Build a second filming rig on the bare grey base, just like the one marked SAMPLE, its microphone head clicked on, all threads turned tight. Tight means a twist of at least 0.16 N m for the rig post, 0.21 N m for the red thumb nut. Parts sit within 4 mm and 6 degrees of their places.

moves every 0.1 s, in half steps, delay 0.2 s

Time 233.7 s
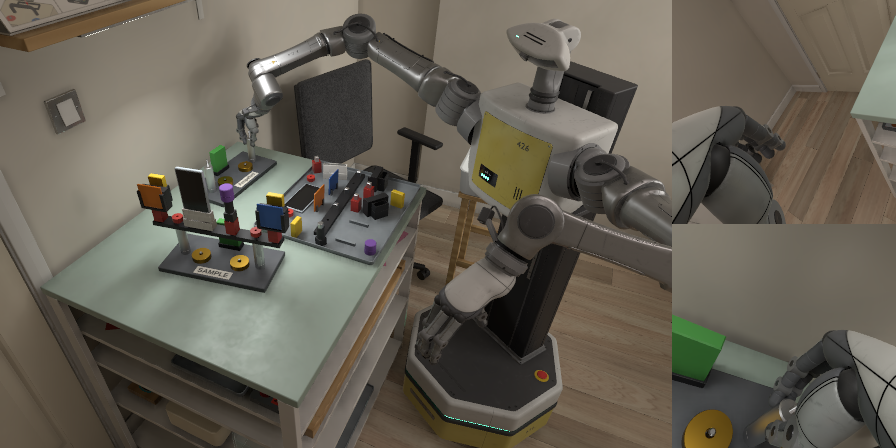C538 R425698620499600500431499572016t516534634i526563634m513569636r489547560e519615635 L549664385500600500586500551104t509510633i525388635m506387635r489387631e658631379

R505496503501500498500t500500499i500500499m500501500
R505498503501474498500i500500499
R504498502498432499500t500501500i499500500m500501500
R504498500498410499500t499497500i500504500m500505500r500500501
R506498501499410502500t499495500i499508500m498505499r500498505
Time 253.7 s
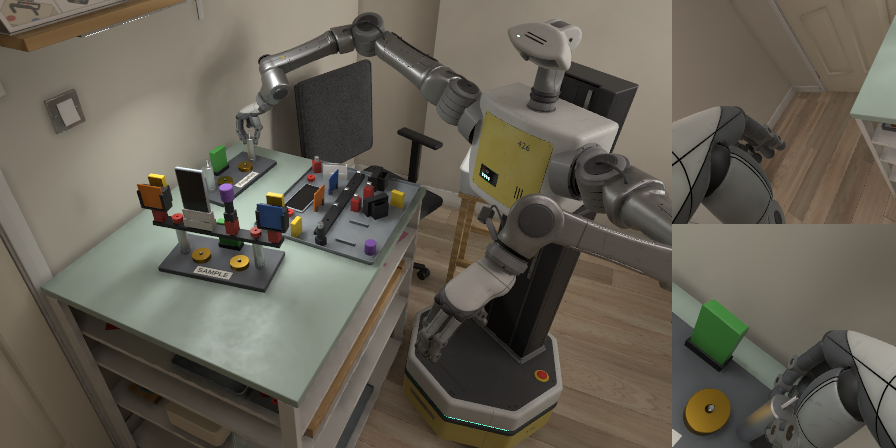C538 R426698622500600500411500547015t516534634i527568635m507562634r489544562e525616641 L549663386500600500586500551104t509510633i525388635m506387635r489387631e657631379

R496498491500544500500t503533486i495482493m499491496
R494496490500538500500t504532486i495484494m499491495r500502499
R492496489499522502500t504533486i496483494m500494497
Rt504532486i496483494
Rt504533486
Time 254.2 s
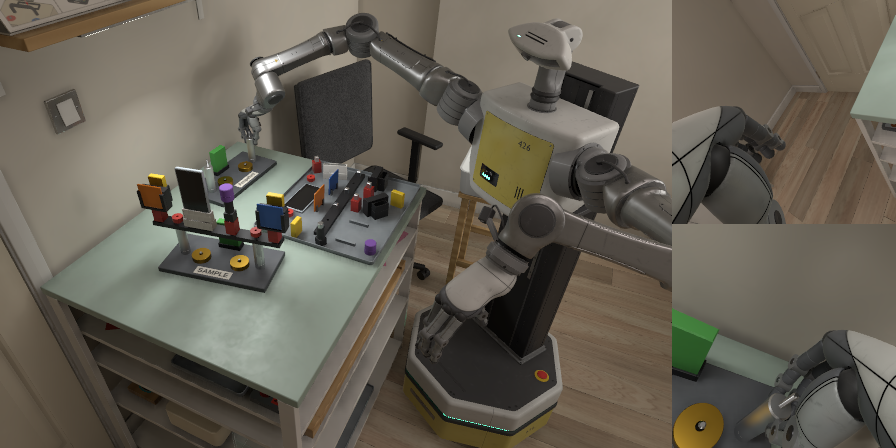C538 R427698622500600500430500571011t516535634i527568635m506555630r489547560e520615636 L549663386500600500586500551104t509510633i525388635m506387635r489387631e657631378

Rt504532486
Rt502520493i498490497m500498499
Rt500504499i500498500m500499500
Rt500499500i500501500m500501500
hold
Rt500501500i500501500m500503501
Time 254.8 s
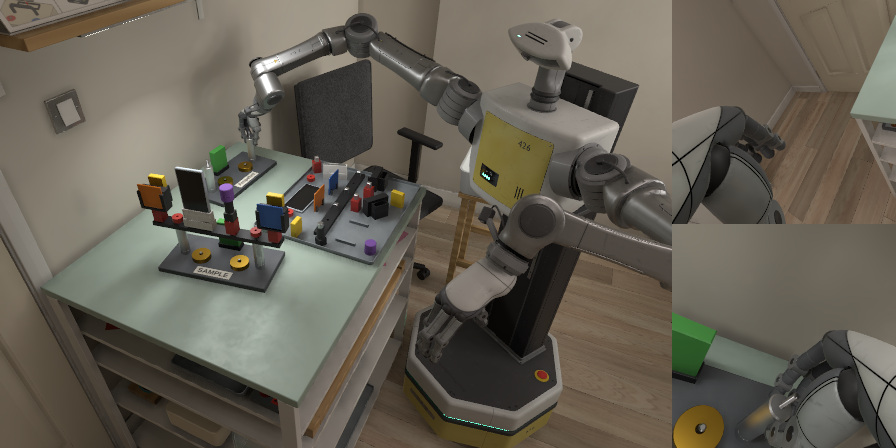C538 R427698622500600500431500572014t516532634i527569636m506555630r489547560e519615636 L550663386500600500586500551104t509510633i525388635m506387635r489387631e657631378

Rt500501500i500502500
Rt500498499i500504500m501507502
Rt499494499i499507500m501518504r500498504
Rt499492499i499508500m502526505r500497507
Rt499495500i499505500m502530506r500497507
Ri500501500m501515503r500499506
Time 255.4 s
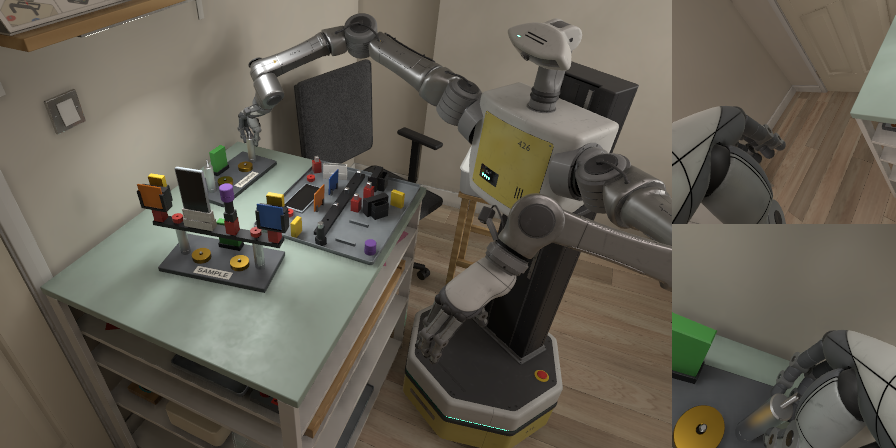C538 R426698621499600500431500572031t515526633i526576636m507570633r489545564e519615635 L550663385500600500586500551104t509510633i525388635m506387635r489387631e657631379

Ri500498500m500500501r500500504
Rt500501501m499493500r500500503
hold
hold
hold
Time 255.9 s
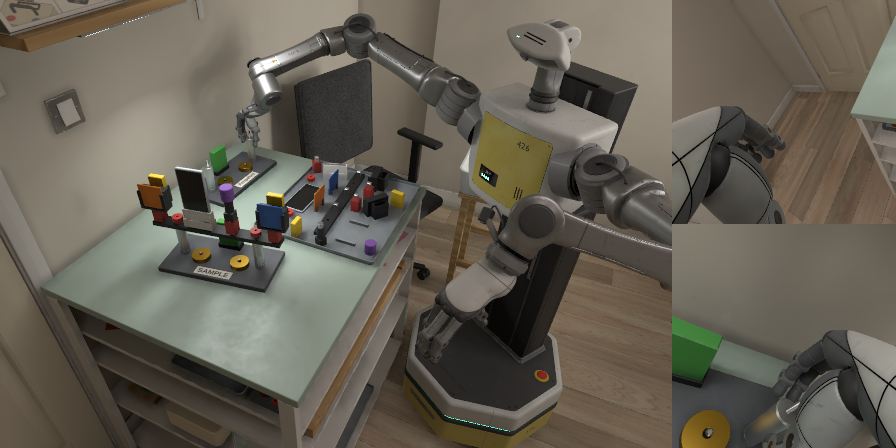C538 R426698621499600500431500572037t514524634i526576636m507578635r489543571e519615635 L550663385500600500586500551104t509510633i525388635m506387635r489387631e658631379

hold
R503478499
R503456499e504486497
R505436496
R506424489
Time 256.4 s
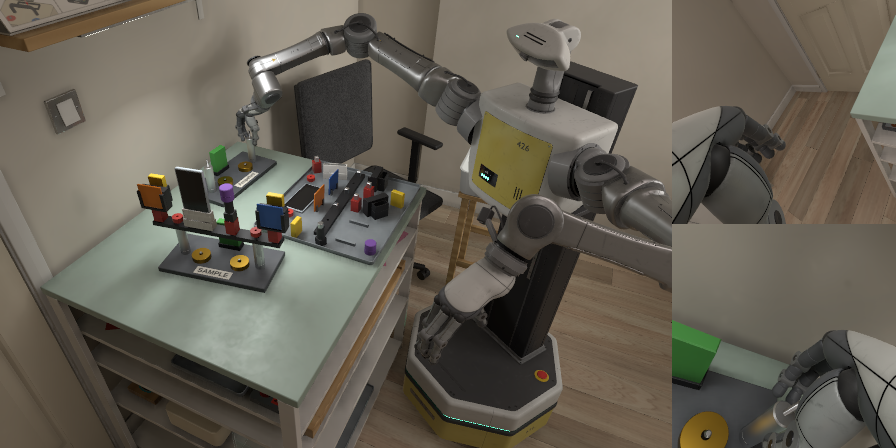C538 R426694621500600500431500572036t514525635i526576636m507577635r489543571e520614636 L549663385500600500586500551104t509510633i525388635m506387635r489387631e658631379

R510430478501496498500
R514444462501492498500t500502500i500498500m500498500
R517466443500490500500t501505500i500494500m500495500
R520488426500488500500t501506500
R524512415500486500500t501506500i500495500m500495500
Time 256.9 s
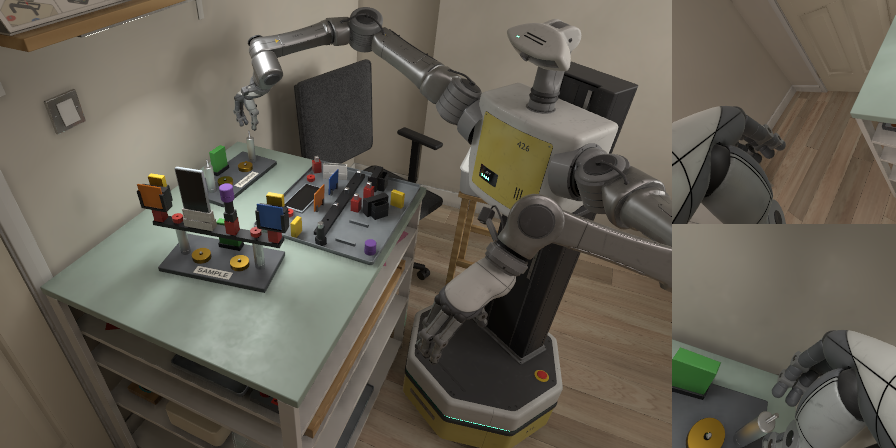C538 R428679613500600500427500569032t515527635i526574636m507575635r489543571e523610637 L549663385500600500586500551104t509510633i525388635m506387635r489387631e658631379

R527530410500484500500t500501500i500498500m500499500
R526542411500484500500t501510497i499494498m500495498r500500499e474492468
R526550416498486499500t500501500i500499500m500499500r500500501
R523552424498486499500t500504499i500498500m500498500r500501500
R520552434498488499500t500510497i499495499m500496499r500501498
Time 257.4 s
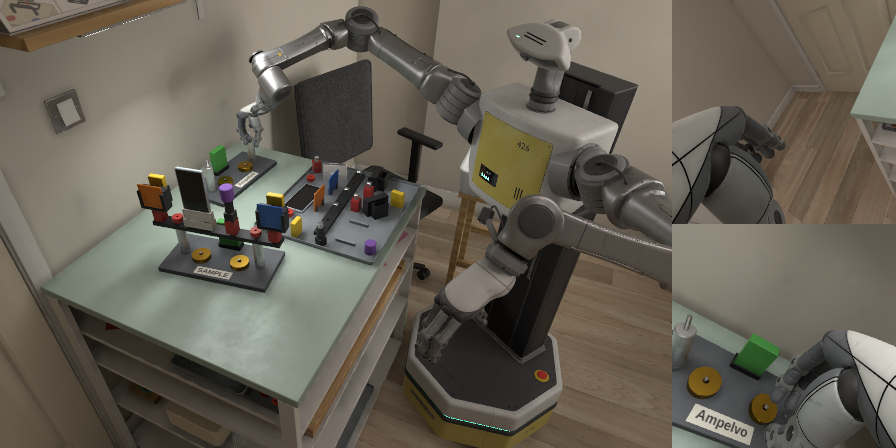C538 R434687590499600500419499558016t516536633i525567635m507569634r489543571e517609630 L549663385500600500586500551104t509510633i525388635m506387635r489387631e658631379

R515542451500492500500t500498500i500501500m500499500r500499500
R511530467500494500500m500501501r500499501
R507514483
hold
Rt500499501
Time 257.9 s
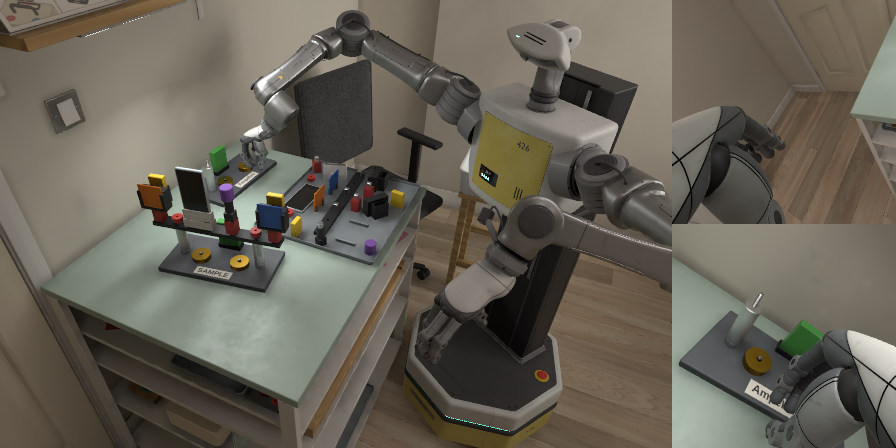C538 R437697578500600500415500552019t516534634i526568635m507569635r489543571e512610624 L549664385500600500586500551104t509510633i525388635m506387635r489387631e658631379

hold
hold
hold
R501498503
hold
hold
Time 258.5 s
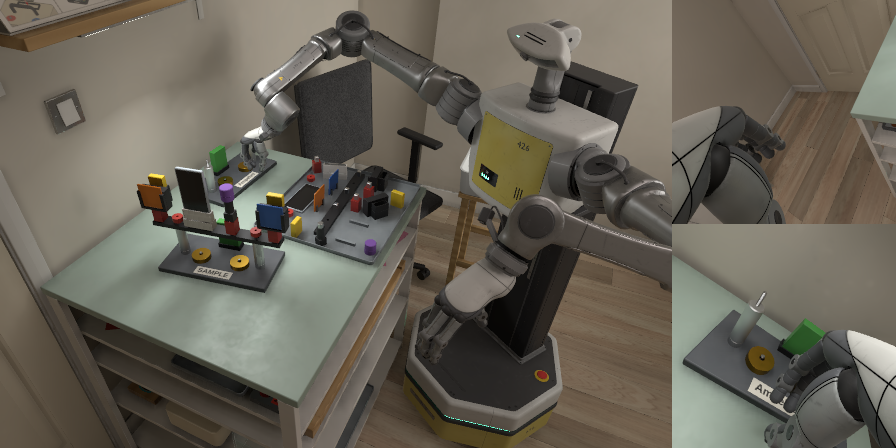C538 R437697578500600500415500552020t516533635i526568635m507569635r489543571e512610624 L549664385500600500586500551104t509510633i525388635m506387635r489387631e658631379

hold
B498501496
B494505485
B488511469
B482518453
B478522442
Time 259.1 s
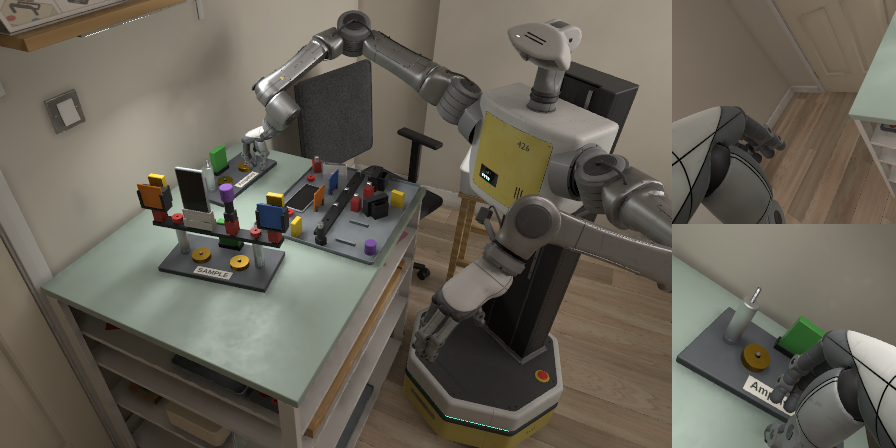C538 R440698584500600500416500555020t516533635i526568635m507569635r489543571e520610630 L547664388500600500588500548104t509510633i525388635m506387635r489387631e654631377

B475525435
B474527430
B474526431
B476523437
B480520446
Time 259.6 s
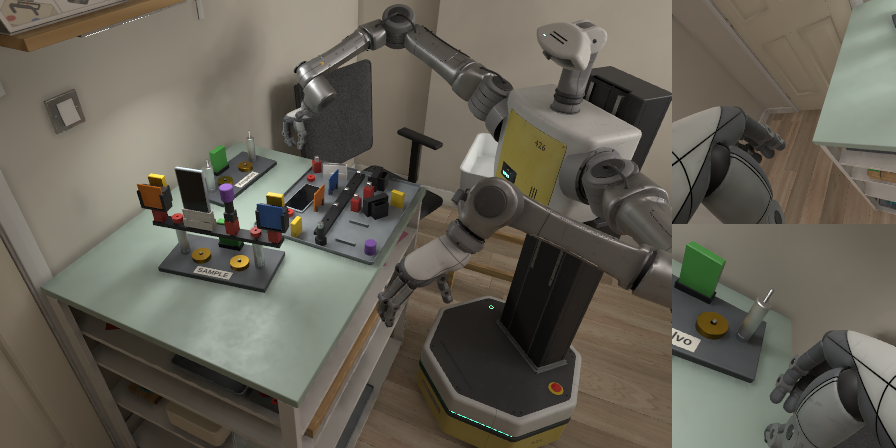C538 R474697622500600500431500573020t516533635i526568635m507569635r489543571e563610649 L533663407500600500596500527104t509510633i525388635m506387635r489387631e633631372

B485515459
B490509475
hold
hold
hold
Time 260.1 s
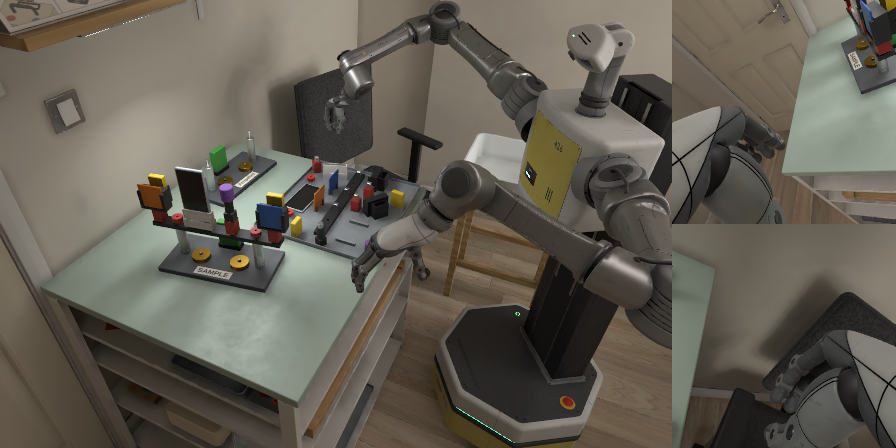C538 R500697642500600500443500582020t516533635i526568635m507569635r489543571e588611654 L526664420500600500599500512104t509510633i525388635m506387635r489387631e622631371

hold
hold
hold
hold
hold
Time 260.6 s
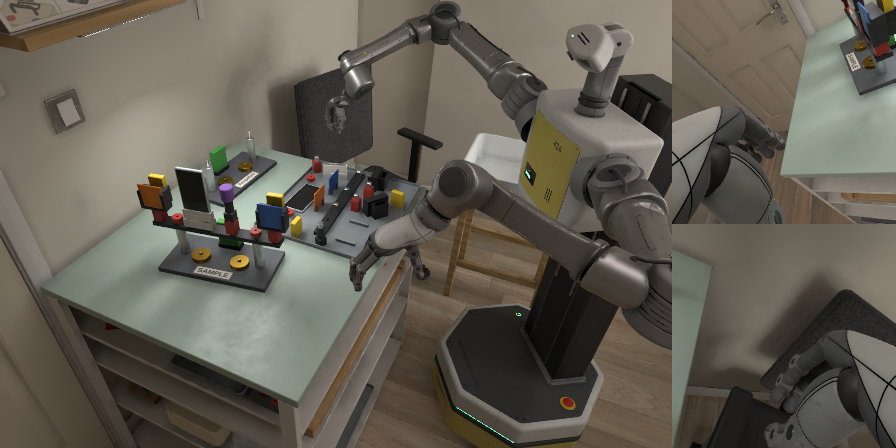C538 R500697642500600500443500582020t516533635i526568635m507569635r489543571e587610655 L526663421500600500599500512104t509510633i525388635m506387635r489387631e622631371

R498496478500496500500
R495494454500492500500
R492492427500488500500
R490490410500486500500
R488488397500482500500
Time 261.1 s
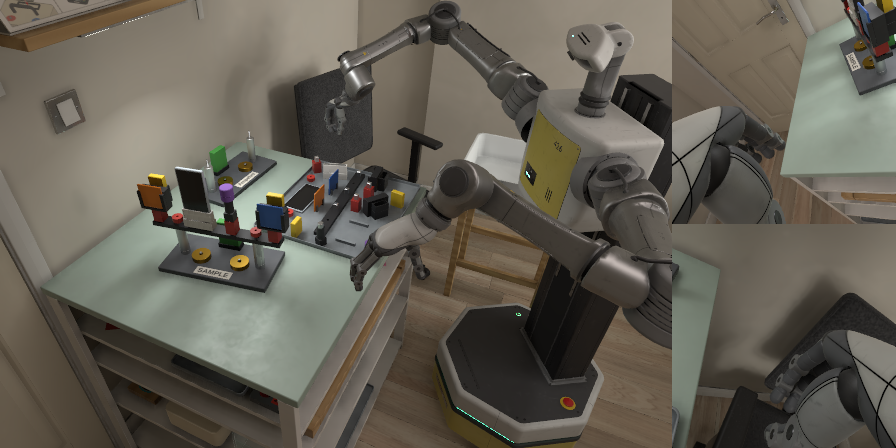C538 R499697636500600500440500580020t516533635i526568635m507569635r489543571e584610652 L526663421500600500599500512104t509510633i525388635m506387635r489387631e622631371

R488488393500482500500e452486455
R488490393500482500500e450486450
R486490392500482500500e451490448
R488492393498482499500e452494446
R488494393497480501500e453494445
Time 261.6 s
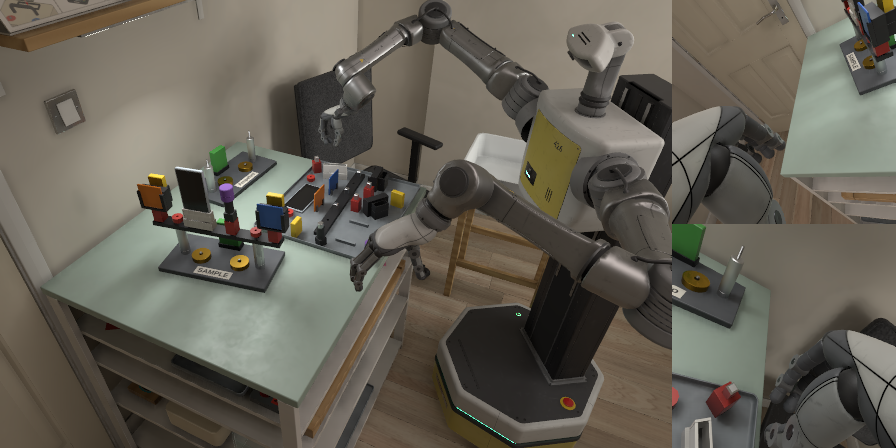C538 R495695608500600501428499569020t516533635i526568635m507569635r489543571e573606641 L526664420500600500599500512104t509510633i525388635m506387635r489387631e622631371

R487496395499480502500
R487498395500482500500
R487500395500482500500
R486504397499482502500
R487508399497482501500
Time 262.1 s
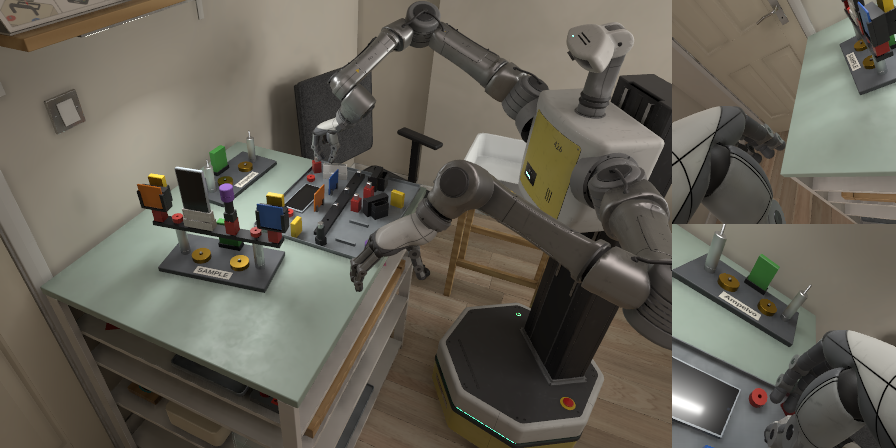C538 R491694580500600501417500556020t516533635i526568635m507569635r489543571e560605625 L526664420500600500599500512104t509510633i525388635m506387635r489387631e622631371

R489510407498484499500
R494508428500488500500e471508445
R496506452499492502500e481504460
R498502478
R500500496
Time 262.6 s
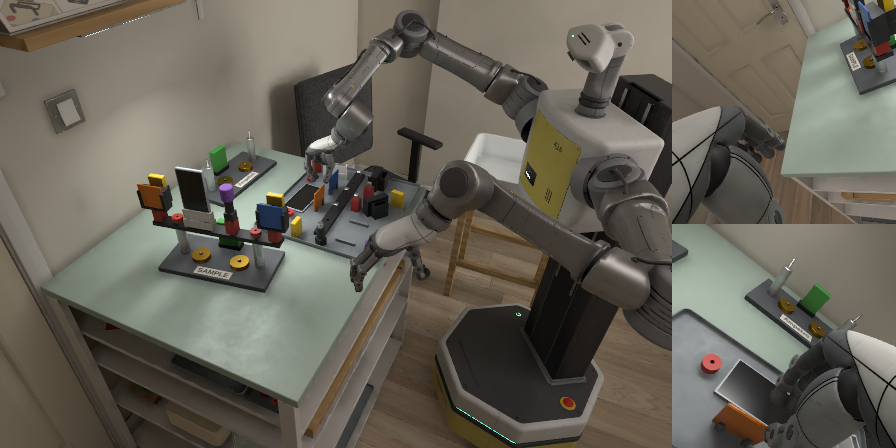C538 R487696555500600501410500543020t516533635i526568635m507569635r489543571e552607611 L525664420500600500599500512104t509510633i525388635m506387635r489387631e622631371

hold
hold
hold
hold
R503500504
hold
